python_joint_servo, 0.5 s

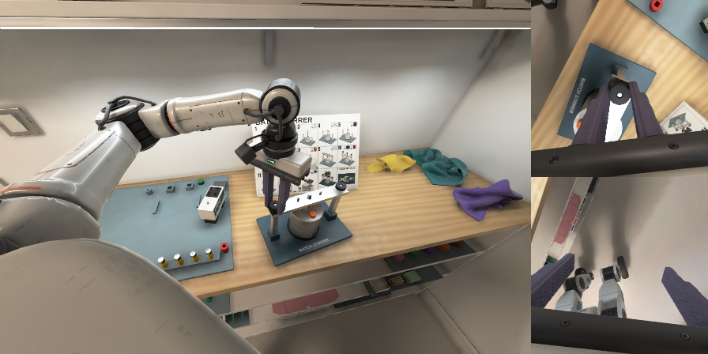R joints 115 63 -85 116 -67 109 -97, 360 -280 1129, 0 0 -100, -43 -90 0, 128. L joints 90 47 -78 113 -85 101 63, 412 192 1015, 0 1 -100, 7 100 1, 28. Torso joints 388. Base. Head 33 40. Camera 141 47 1367, 64 42 -64, 54 -84 0
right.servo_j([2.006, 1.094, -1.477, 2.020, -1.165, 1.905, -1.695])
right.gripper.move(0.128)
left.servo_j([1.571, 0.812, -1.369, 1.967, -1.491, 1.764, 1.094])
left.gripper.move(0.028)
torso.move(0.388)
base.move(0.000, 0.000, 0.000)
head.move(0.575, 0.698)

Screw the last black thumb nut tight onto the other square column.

right.servo_j([2.004, 1.097, -1.478, 2.023, -1.167, 1.903, -1.696])
left.servo_j([1.547, 0.814, -1.344, 1.975, -1.508, 1.776, 0.113])
left.gripper.move(0.000)
torso.move(0.389)
